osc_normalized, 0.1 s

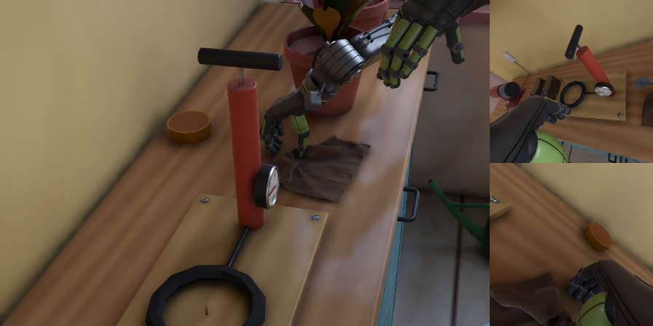R 506 -376 18, -1 0 -100, 72 -70 -1, 34, tips 15 21 124, 21 71 125, 4 70 125, -13 71 121, -27 73 109. L 418 -85 305, 0 0 -100, -100 0 0, 96, tips 15 12 123, 21 -106 124, 4 -106 125, -13 -107 122, -28 -104 102. Camera 910 589 700, -26 -79 -56, -93 35 -6

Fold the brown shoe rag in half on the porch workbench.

[0.008, -0.004, 0.001, 0.000, 0.000, 0.000, 0.33, 0.000, 0.007, -0.002, 0.000, 0.000, 0.000, 0.000, 0.000, 0.000, 0.000, 0.000, 0.000, 0.000, 0.000, 0.000, 0.000, 0.000, 0.000, 0.000, 0.000, 0.000, -1.00, 0.000, 0.000, 0.000, 0.000, 0.000, 0.000, 0.000, 0.000, 0.000, 0.000, 0.000, 0.000, 0.000, 0.000, 0.000]
